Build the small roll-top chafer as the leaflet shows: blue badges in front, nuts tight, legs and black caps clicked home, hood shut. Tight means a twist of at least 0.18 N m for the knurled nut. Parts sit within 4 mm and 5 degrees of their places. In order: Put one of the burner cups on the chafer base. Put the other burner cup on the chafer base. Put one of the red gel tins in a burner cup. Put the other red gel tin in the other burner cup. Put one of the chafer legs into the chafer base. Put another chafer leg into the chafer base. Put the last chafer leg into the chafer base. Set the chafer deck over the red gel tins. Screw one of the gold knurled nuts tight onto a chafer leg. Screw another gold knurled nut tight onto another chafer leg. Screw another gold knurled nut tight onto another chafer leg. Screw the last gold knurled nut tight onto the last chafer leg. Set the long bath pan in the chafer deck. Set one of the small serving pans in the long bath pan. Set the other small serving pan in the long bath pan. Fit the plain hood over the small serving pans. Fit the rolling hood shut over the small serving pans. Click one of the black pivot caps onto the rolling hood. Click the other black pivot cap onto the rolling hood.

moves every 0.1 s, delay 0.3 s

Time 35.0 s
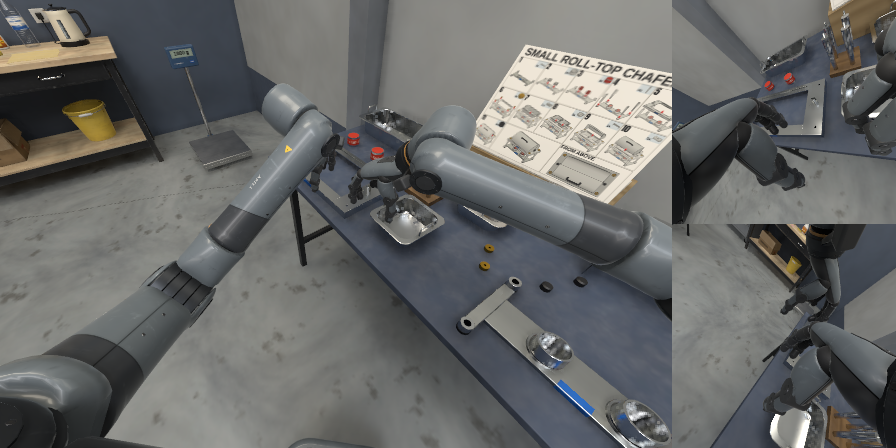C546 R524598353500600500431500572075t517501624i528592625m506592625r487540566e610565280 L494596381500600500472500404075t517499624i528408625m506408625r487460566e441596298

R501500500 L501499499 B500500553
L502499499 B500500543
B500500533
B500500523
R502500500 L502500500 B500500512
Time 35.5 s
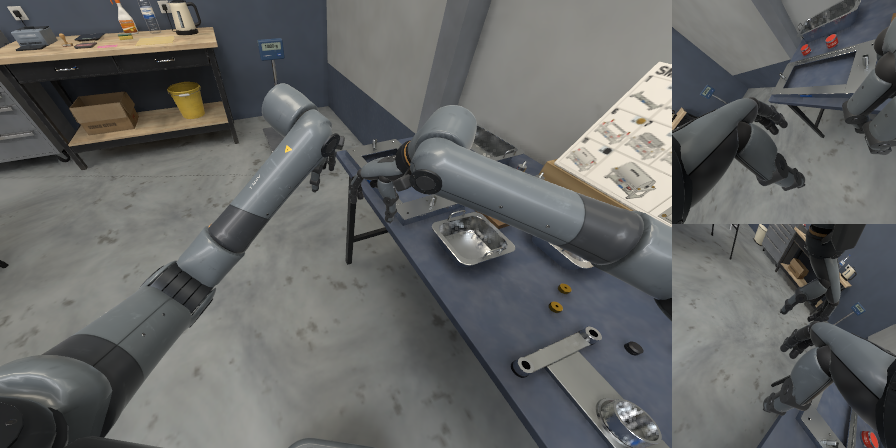C546 R524598353500600500431500572075t517501624i528592625m506592625r487540566e611565280 L495596381500600500472500404075t517499624i528408625m506408625r487460566e442596298

B502500503
B506500496
R501500500 B513500492
B520500489
B527500486
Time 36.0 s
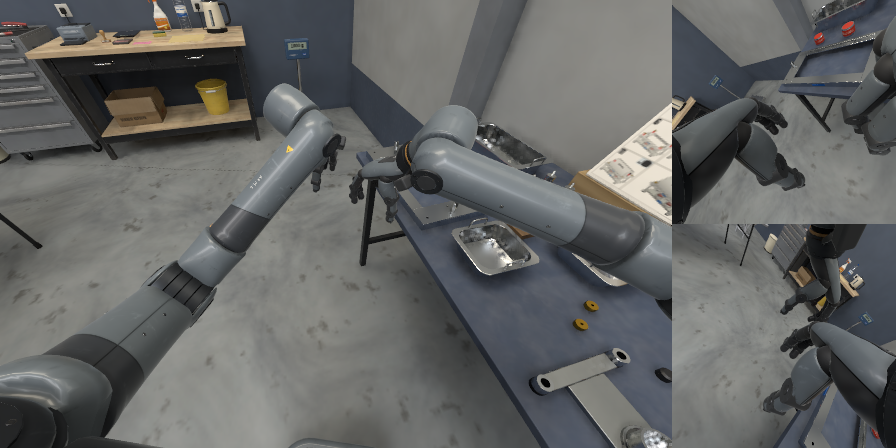C545 R525597354500600500431500572075t517501624i528592625m506592625r487540566e611565280 L495595381500600500472500404075t517499624i528408625m506408625r487460566e442596299

B534499483
B540499480
B545499479
R501500501 L502501501 B550499477
R501500500500501500500 B554499474
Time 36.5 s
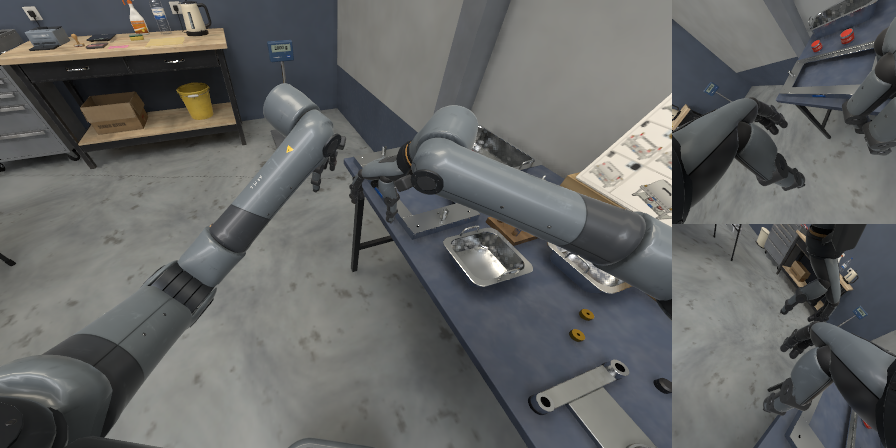C546 R525597353500600500431500572075t517501624i528592625m506592625r487540566e611565280 L495595381500600500472500404075t517499624i528408625m506408625r487460566e442596298

R501501501 B558498472
B561498470
B564498470
B566498470
B566498469
